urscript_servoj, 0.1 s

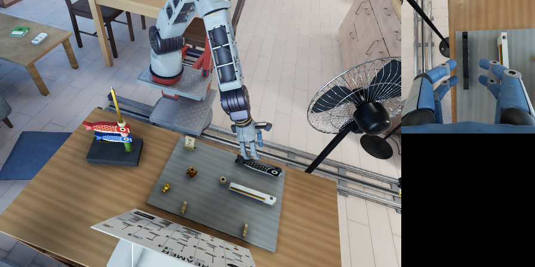R joints -47 32 107 48 26 8, 677 511 135, 2 49 -87, 100 -3 0, 41, tips 19 -29 147, 18 28 147, -18 29 146, -18 -28 146. Torso joints 331. Base. Camera 1245 403 854, -62 -12 -78, -29 95 9
servoj([-0.8143, 0.5535, 1.8724, 0.8341, 0.4546, 0.1362])
rq_move(172)
set_thumb([0.019, -0.029, 0.147])
set_index([0.018, 0.028, 0.147])
set_middle([-0.018, 0.029, 0.146])
set_ring([-0.018, -0.028, 0.146])
set_torso([0.331])
set_base([0.000, 0.000, 0.0000])

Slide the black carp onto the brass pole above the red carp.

servoj([-0.8663, 0.6275, 1.8032, 0.7814, 0.4273, 0.2262])
rq_move(173)
set_middle([-0.018, 0.028, 0.146])
